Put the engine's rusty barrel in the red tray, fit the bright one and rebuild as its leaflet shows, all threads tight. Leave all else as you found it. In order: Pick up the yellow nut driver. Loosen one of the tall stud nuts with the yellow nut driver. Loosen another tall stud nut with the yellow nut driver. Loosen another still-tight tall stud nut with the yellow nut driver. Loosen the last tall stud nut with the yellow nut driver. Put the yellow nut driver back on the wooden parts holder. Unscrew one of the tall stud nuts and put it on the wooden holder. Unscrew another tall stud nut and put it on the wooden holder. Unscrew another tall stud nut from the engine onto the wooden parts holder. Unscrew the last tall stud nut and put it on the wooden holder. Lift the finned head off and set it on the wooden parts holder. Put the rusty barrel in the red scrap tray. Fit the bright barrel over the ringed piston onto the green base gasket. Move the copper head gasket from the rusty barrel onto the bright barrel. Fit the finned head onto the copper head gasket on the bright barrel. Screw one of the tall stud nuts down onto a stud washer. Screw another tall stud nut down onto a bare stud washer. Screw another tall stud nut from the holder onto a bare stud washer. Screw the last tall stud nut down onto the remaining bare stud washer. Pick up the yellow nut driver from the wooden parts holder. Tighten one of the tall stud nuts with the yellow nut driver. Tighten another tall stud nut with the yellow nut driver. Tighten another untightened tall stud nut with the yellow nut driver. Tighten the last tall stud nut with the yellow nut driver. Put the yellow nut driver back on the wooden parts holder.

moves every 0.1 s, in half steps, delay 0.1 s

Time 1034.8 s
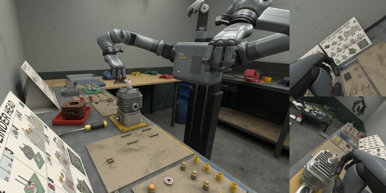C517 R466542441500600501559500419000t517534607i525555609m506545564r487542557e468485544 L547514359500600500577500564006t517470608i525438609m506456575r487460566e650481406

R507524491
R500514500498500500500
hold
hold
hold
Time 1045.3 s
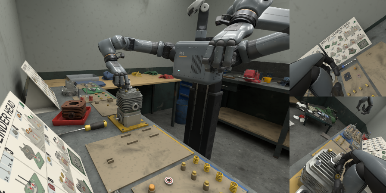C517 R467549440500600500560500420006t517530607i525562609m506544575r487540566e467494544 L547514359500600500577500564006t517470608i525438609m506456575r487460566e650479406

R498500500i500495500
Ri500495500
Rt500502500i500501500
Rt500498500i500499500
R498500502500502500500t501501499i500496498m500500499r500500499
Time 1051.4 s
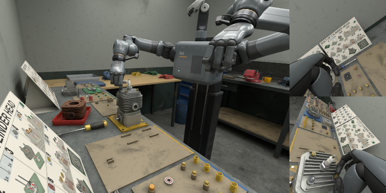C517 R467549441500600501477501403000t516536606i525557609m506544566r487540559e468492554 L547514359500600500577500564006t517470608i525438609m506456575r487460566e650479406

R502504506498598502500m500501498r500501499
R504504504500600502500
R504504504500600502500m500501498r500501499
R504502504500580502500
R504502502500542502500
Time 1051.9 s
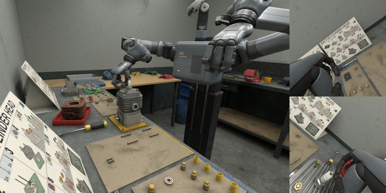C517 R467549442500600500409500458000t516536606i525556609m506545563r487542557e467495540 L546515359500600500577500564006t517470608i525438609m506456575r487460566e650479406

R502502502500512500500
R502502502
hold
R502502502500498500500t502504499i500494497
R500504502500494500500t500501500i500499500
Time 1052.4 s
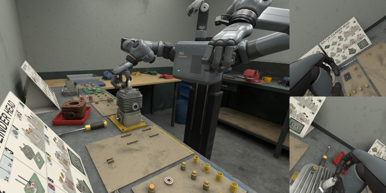C517 R467549442500600500405500468000t516536606i525557609m506545563r486542557e467495539 L546514359500600500577500564006t517470608i525438609m506456575r487460566e650479406

R498504502502474500500t500499500i500501500
R496504502502440498500t500498500i500502500e500492550
R496504500500412498500t500497500i500502500
R496502500500402498500t500497500i500503500
R498500498500402498500t500497500i500503500
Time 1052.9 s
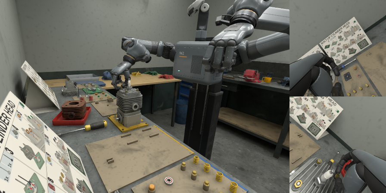C517 R467549442500600501432501427002t516533607i525559610m506545563r486542557e467494551 L547514359500600500577500564006t517470608i525438609m506456575r487460566e650479406

R500498496498406498500t500499500i500503499e505488534
R500496496498408498500
R500496496498410498500t500499501i500501500m500499505r500499504
R500498496498412498500t501499501m500498507r500498506
R500498496500410498500m500499508r500498507
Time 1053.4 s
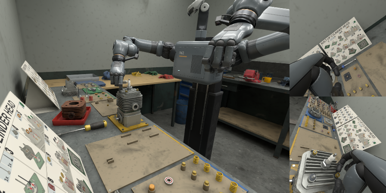C517 R466549441500600501503501400006t516531607i525563609m506545564r487542558e467493554 L547514359500600500577500564006t517470608i525438609m506456575r487460566e650479406

R502496496500410498500m500500506r500499505
R504496496498436498500m500501505r500500504
hold
hold
hold
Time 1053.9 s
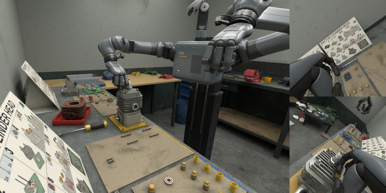C517 R467549440500600500560500420006t517531607i525563609m506544574r487540566e466498545 L546515359500600500577500564006t517470608i525438609m506456575r487460566e650479406

hold
hold
Rt500504500i499495500
hold
Rt500504500i499495499
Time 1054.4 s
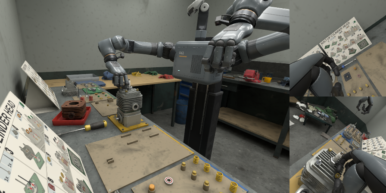C517 R466549440500600500560500420003t517532607i525560609m506544575r487540566e466498545 L546515359500600500577500564006t517470608i525438609m506456575r487460566e650479406

Rt500503500i500499499
hold
Rt500503500
R500500502500502500500t501500499i500498499
Rt501503497i500494497m500500498r500500498
R500500500500502500500t501507496i499491495m500500497r500500497
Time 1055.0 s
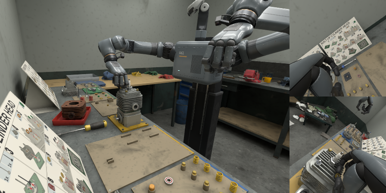C517 R467549440500600500559500419000t517536607i525559609m506544575r487540566e466498545 L546514359500600500577500564006t517470608i525438609m506456575r487460566e650479406

R498500500500510500500t501506497i499492496m500500497
R496502502500542500500t501505498m500500497r500500497e502480528
R496502504500576500500m500500497r500500497
R497502506500590500500t501506498m500500497
R496502504500588500500t501507497i499491495m500500497r500500497
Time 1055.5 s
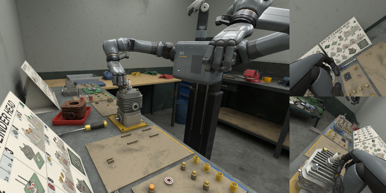C517 R466549441500600500524500403000t518537606i525558609m506544570r487540561e467493553 L547514359500600500577500564006t517470608i525438609m506456575r487460566e650479406

R498504504500588500500m500500497e501506518
R498504504500592502500t501508497i499490495m500500497r500501497
R498504504500596502500m500500497
R500504504498598502500m500500497
R500504504498598502500m500501498r500501499
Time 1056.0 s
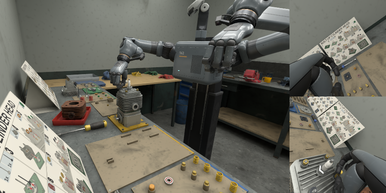C517 R467549441500600500443501418000t518537607i525557609m506544565r487541558e467495551 L547514359500600500577500564006t517470608i525438609m506456575r487460566e650479406

R500504504500598500500
R500504504500578502500
R500504502502538502500e501496466
R498504502502510500500
hold
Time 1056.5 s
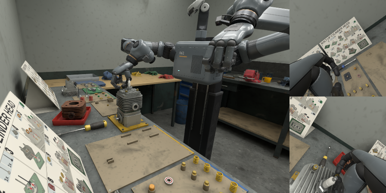C517 R467549442500600499406500467000t517536607i525557609m506545563r487542557e467496539 L547515359500600500577500564006t517470608i525438609m506456575r487460566e650479406

hold
R498500500500500500500
hold
hold
hold
R500500500
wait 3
R498502502500496500500t501506497i500493496
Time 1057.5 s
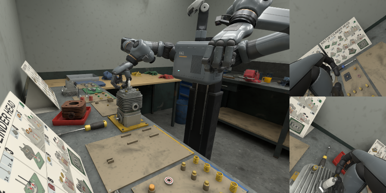C517 R467549442500600499405500468000t517536607i525557609m506545563r487542557e467496539 L547514359500600500577500564006t517470608i525438609m506456575r487460566e650479406

R498504502502486500500t500502499i500498499
R496504500502454498500t500499500i500501500
R496504500502420498500t500498500i500502500
R496502500500404498500t500498500i500503500e504492568
R496502498498402498500t500498500i500503500
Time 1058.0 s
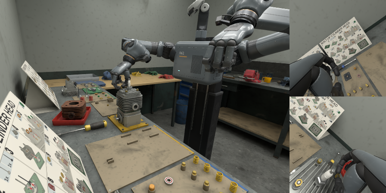C517 R467549442500600501434501425002t517534607i525559609m506545563r487542557e467495550 L547514359500600500577500564006t517470608i525438609m506456575r487460566e650479406

R498498496498404498500t500496500i500504500
R500498496500408498500t500498500
R502498496500410498500m500499502r500499501
R502496496498412498500t500499500m500499505r500499505
R502496496498410498500m500500506r500499505
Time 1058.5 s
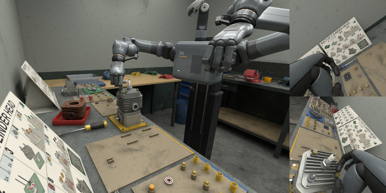C517 R466549441499600501513501401006t517531607i525563609m506544565r487541559e467494553 L547514359500600500577500564006t517470608i525438609m506456575r487460566e650479406

R502498498500406498500m500500506r500499506
R504496498500424498500i500499500m500500506r500499505
R504498498500462496500m500499505e500506472
R502498498500488498500r500500502
Rr500500501
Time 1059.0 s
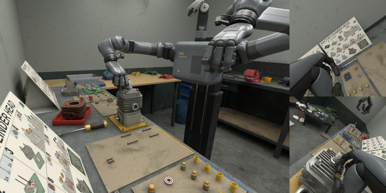C517 R467549440500600500560500420006t517530607i525562609m506544574r487540566e466498544 L547515359500600500577500564006t517470608i525438609m506456575r487460566e650480406

Rr500500501
Rt500504501i499495500
R500500500500502500500
Rt500504500i499495499
Rt500503500i500500499
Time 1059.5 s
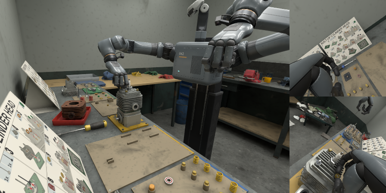C517 R467549440500600500560500420000t517534608i525558609m506543574r487540567e466498545 L547515359500600500577500564006t517470608i525438609m506456575r487460566e650480406

Rt500503500
Rt501499499i500498499
R500500500500502500500t501501498i500494498m500500499r500500498
Rt501503497i499493497m500500497r500500497
R498500500500502500500
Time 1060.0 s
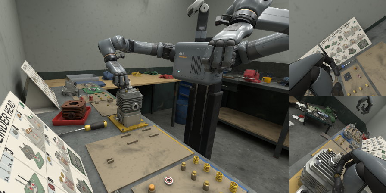C517 R467549440500600500559500419000t518535607i525557609m506544573r487540565e466498545 L547515359500600500577500564006t517470608i525438609m506456575r487460566e650480406

R498500502500504500500t501505498i500494497m500500497r500500497
R498500502500524500500t501504498m500500497r500500497
R496502504502560502500t501505498m500500497r500500497
R496502504500584502500t501506498i499492496m500500497r500500497
R497502506498590500500t501507497i499491495m500500497r500500497
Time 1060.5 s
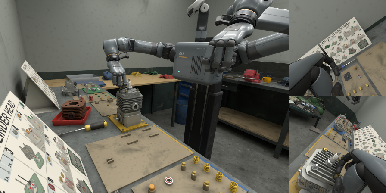C517 R467549440499600501525501403000t517535606i525557609m506544568r487540560e467494551 L547514359500600500577500564006t517470608i525438609m506456575r487460566e650480406

R499504506498590500500m500500497
R499504506500590500500m500500497r500501498e499514512
R499504506500592500500
R500504506498596502500m500501498r500501499
R502504506498600502500r500501499
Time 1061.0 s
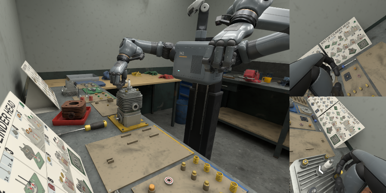C517 R466549441501600500443501418000t517536606i525557608m506544564r487541557e467496552 L547515359500600500577500564006t517470608i525438609m506456575r487460566e650479406

R504502504500600502500t502508497i499490495r500501499
R504502504500592502500e500506424
R504502502500558502500
hold
R502504502502504500500
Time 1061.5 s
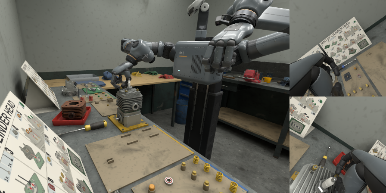C517 R467549442500600499405500468000t516536607i525556609m506545564r487542557e466497539 L546515359500600500577500564006t517470608i525438609m506456575r487460566e650479406

hold
hold
R500500500500500500500
hold
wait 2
R502502500500496500500t503507497i499492495r500501500
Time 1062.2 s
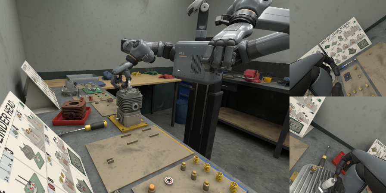C517 R467549442500600500405500468000t516536607i525556609m506545564r487542557e466497539 L547514359500600500577500564006t517470608i525438609m506456575r487460566e650479406

R502504500500486498500t501503499i500496498
R500504500500452498500t500499500i500501500r500499500
R498504500502418498500r500499500
R498502500502404498500t500498500i500502500e504492566
R498502498500402498500t500497500i500502500
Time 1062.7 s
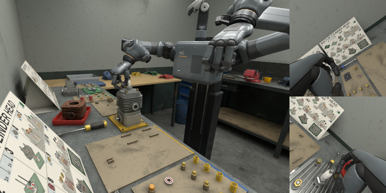C517 R467549442501600501434501425001t516534607i525558609m506545564r487542557e466497550 L547514359500600500577500564006t517470608i525438609m506456575r487460566e650479406

R500500498498404498500t500495500i500503500
R500498498498408498500t500497500i500503499
R498496496498412498500t500499500
R498496496498412498500i500502500m500499505r500499504
R500498496498410498500t501500501m500500506r500498506
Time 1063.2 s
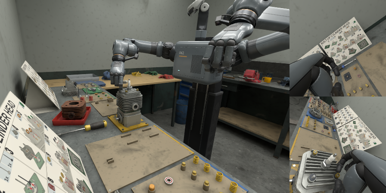C517 R466549441500600501513501401006t516531607i525562609m506544565r487542557e467496553 L547514359500600500577500564006t517470608i525438609m506456575r487460566e650479406

R502498496500406498500m500500506r500498506e493520444
R504496496500424498500t501499501m500500506r500500506 Le500500500
R504498498500462498500m500500505
hold
Rm500500502r500500501
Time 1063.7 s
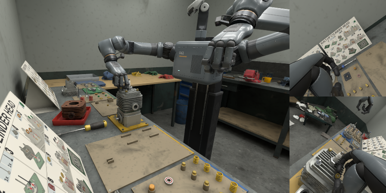C517 R467549440500600500560500420007t517530608i525563609m506544574r487541566e466500545 L547515359500600500577500564006t517470608i525438609m506456575r487460566e650479406

R500498502500500500500
hold
hold
Rt500505500i499495500
R500502500
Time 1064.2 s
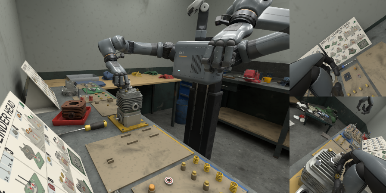C517 R467549440500600500560500420005t517531608i525562609m506544575r487540566e466500544 L546515359500600500577500564006t517470608i525438609m506456575r487460566e650479406

Ri499495500
Rt500503500i499495500
R498500500500502500500i500500499
Rt500498499i500499499
Rt501502498i500496497m500500499
R500500500500502500500t501506496i499492496m500500497r500500497
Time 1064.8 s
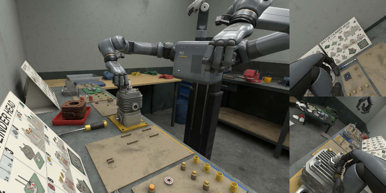C517 R467549440500600500559500420000t517534608i525558609m506544575r487540566e466500545 L547514359500600500577500564006t517470608i525438609m506456575r487460566e650479406

R500500500500504500500t501507496i499490495
R498500502500510500500t501507497m500500497r500500497e501490510
R496500502500542502500t501505498i499493497m500500497r500500497e503478534
R494502504500576502500t501506497i499492495m500500497
R497502506498588500500t501507497i499491495m500500497r500500497
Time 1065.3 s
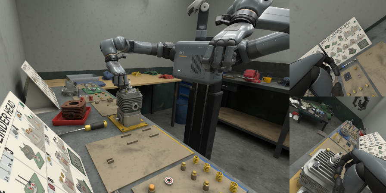C517 R467549440500600501547501412000t517535607i525557609m506544571r487540562e466498547 L547515359500600500577500564006t517470608i525438609m506456575r487460566e650479406

R497502506498588500500t501508497m500500497r500500497
R499504506500590500500m500500497e502506520
R500504506500594500500m500500497r500501498
R500504506498598500500m500500497
R502504504498600502500m500501498r500501499
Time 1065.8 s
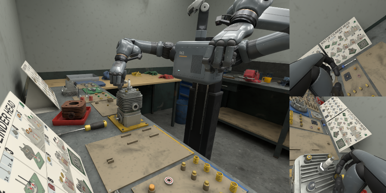C517 R466549441500600501466501406000t517536607i525557609m506544566r487541558e467496554 L547514359500600500577500564006t517470608i525438609m506456575r487460566e650479406

R502504504500600502500
R504504504500598502500t502507496m500501499r500501499
R502502502500574502500
R502502502500534502500
hold
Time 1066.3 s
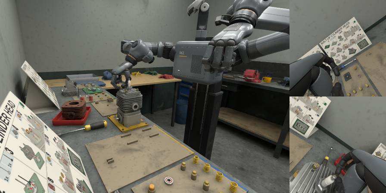C517 R467549442500600500406500467000t516535607i525556609m506545563r486542557e466500539 L547515359500600500577500564006t517470608i525438609m506456575r487460566e650479406

hold
Rt502506497i499492495
R502502500502496498500t501503499i500496498
R500502500502486498500t499500500i500500501e499494512
R500502500500454500500t500499500i500501500
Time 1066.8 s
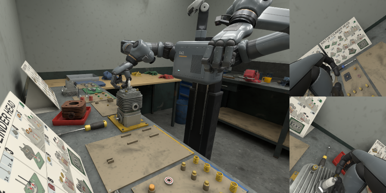C517 R467549442500600500406500465000t517535606i525556609m506545563r486542557e466499540 L546514359500600500577500564006t517470608i525438609m506456575r487460566e650479406

R498502498500422500500t500498500i500502500
R496500498500406498500t500497500i500502499e502490572
R496500500500402498500t500496500i500503500
R498498498498404498500i500504500
R498496496498408498500t500499500
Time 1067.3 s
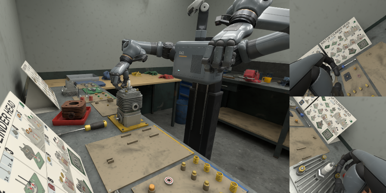C517 R467550442500600501456501410005t516531606i525560609m506545563r486542557e467497554 L546514359500600500577500564006t517470608i525438609m506456575r487460566e650479406

R498496496498410498500i500503500m500499502r500499502
R498496496498410498500t501500501i500501500m500499505r500499505
R500496496500408498500m500500506r500498506
R502496496500404498500m500500506r500499506
R504496496500426498500m500500506r500499505
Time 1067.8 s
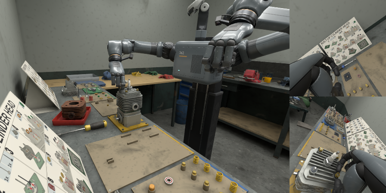C517 R466549441499600501530501405007t517530607i525563609m506544568r487541561e466498551 L547514359500600500577500564006t517470608i525438609m506456575r487460566e650479406

R502496498500464498500m500499505
R500498500r500500502
Re500496496
hold
hold
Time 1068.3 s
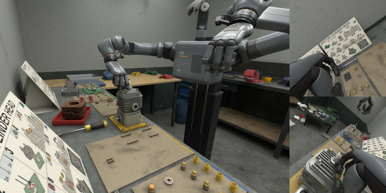C517 R467549440500600500561500420006t517530608i525563609m506544574r487540566e466501544 L547514359500600500577500564006t517470608i525438609m506456575r487460566e650479406

R500500500i500499500
Rt500504500i499495500
hold
R500500502500502500500t500504500i499495500
Rt500503500i500499500
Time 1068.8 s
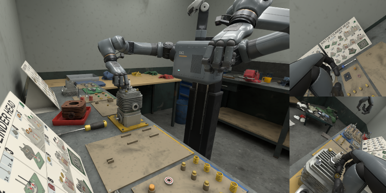C517 R467549440500600500560500420001t517534607i525559609m506544574r487540567e466500544 L547514359500600500577500564006t517470608i525438609m506456575r487460566e650479406

hold
Rt500503500
Rt501500499i500496498
R500500500500502500500t501502498i500494497m500500497r500500497
R500500500500504500500
R498500500500510500500t500504498i499494497m500500497r500500497
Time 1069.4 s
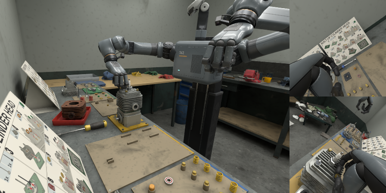C517 R467549440500600500558500419000t518535607i525558609m506544572r487540564e466500545 L547515359500600500577500564006t517470608i525438609m506456575r487460566e650479406

R498502502500542500500i499493497m500500497r500500497
R496502504500576502500t501506497i500492496m500500497r500500497
R497502506500588502500t501507497m500500497r500500497
R497502506498588500500i499491495m500500497r500500497
R499504506498590500500t502508496i499490494m500500497
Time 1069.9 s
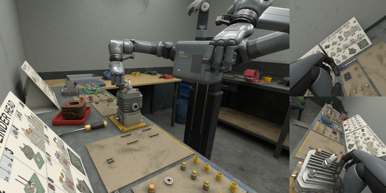C517 R466549441500600501500501400000t517536607i525557609m506544568r487540560e467496554 L547514359500600500577500564006t517470608i525438609m506456575r487460566e650479406

R499504506500596500500m500500497r500501498e498518504
R500504506500598502500m500500497r500501498
R502504504500598502500m500501498
R502504504498600502500
R502504504500600502500m500501499r500501499e499508422
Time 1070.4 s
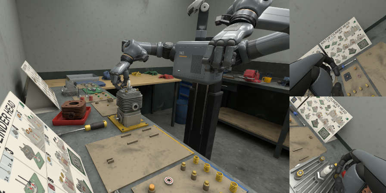C517 R467549442500600500421500438000t517536607i525557609m506544564r487541557e466500547 L547514359500600500577500564006t517470608i525438609m506456575r487460566e650479406

R502502502500574502500
R502502500500534502500
hold
R500502502
Ri499491495r500501500
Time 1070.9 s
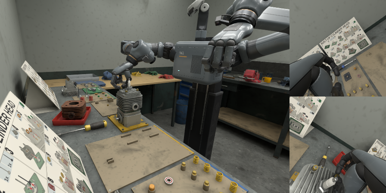C517 R467549442500600499405499468000t516535606i525557609m506545563r486542556e466500539 L546514359500600500577500564006t517470608i525438609m506456575r487460566e650479406

R500502500502498500500t501504499i500495498
R498504500502494500500t499500500i500499500r500499500
R498504500500468498500t500499500i500501500r500499500
R496504500500430498500t500498500i500502500
R496502500500408498500t500497500i500503500e502488572
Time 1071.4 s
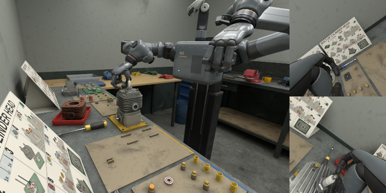C517 R467550442500600500417500444001t516534607i525558609m506545563r487542556e466500545 L547515359500600500577500564006t517470608i525438609m506456575r487460566e650479406

R498498500500402498500t500497500i500504500
R498496498500402498500i500504500m500499503r500499502
R498498496498404498500t501499500m500499505r500499504
R500498494498406498500t501499501m500499507r500499505
R500496496498408498500m500500506r500499506
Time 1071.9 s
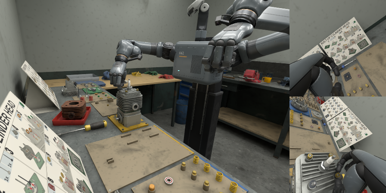C517 R466550441500600501491501400006t517531607i525562609m506544568r487541560e467498555 L547514359500600500577500564006t517470608i525438609m506456575r487460566e650479406

R500494496498406498500m500500506r500499506
R502496496500404498500
R504496496500416498500m500500503
R504496496498454498500e499506468
R502498498500486498500r500500501
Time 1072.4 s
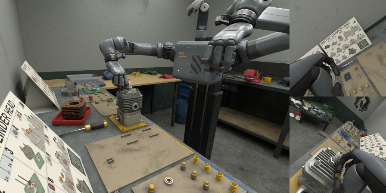C517 R466549440500600500559500420006t517530608i525562609m506544575r487540566e466501545 L546515359500600500577500564006t517470608i525438609m506456575r487460566e650479406

hold
hold
R500500502
Rt501501500i500498500
Rt500505500i499495500
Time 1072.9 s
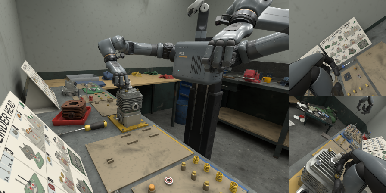C517 R467549440500600500560500420006t517530608i525562609m506544575r487540567e466501545 L546514359500600500577500564006t517470608i525438609m506456575r487460566e650480406

R500500500
Ri500495500
Rt500503500i500500499
Rt500499500
R498500500500502500500t501501499i500496498m500500499r500500499
Rt501504497i499492497m500500497r500500497
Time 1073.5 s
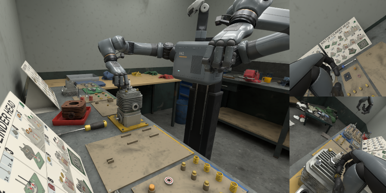C517 R467549440500600500560500420000t517535608i525559609m506544575r487540567e466501544 L547514359500600500577500564006t517470608i525438609m506456575r487460566e650480406

Rt501503498i499493498
R500500502500502500500t501504498i500494497m500500497r500500497
R498502502500508500500t501505498i499493496m500500497r500500497
R496502504500538500500t501503499i500496498m500500497r500500497
R496504504500574502500m500500497r500500497
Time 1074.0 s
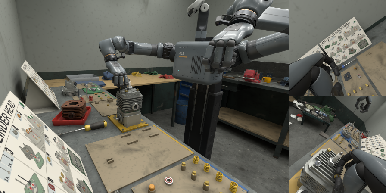C517 R467549440500600501549500413000t517535607i525557609m506544570r487540562e466500547 L547515359500600500577500564006t517470608i525438609m506456575r487460566e650480406

R497504506500590502500t501504499i499494497m500500497r500500497
R499504506498592500500t501504498i499493496m500500497
R500504506498592500500t501505498m500500497r500501498e502508522
R500504506498596500500i499492495m500500497
R502504506500600502500t502506497i499491494m500501498r500501499
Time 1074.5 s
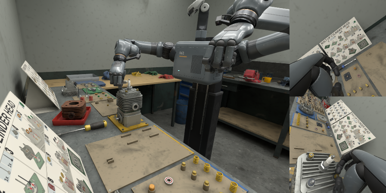C517 R466549441501600501466501406000t517536606i525556609m506544565r487541558e467498555 L547514359500600500577500564006t517470608i525438609m506456575r487460566e650479406

R502504504500600502500r500501499
R502504504498598502500t502508497i499490494m500501499r500501499
R504504504498598502500i499490495r500501499
R502504502500574502500
R502504500502534502500
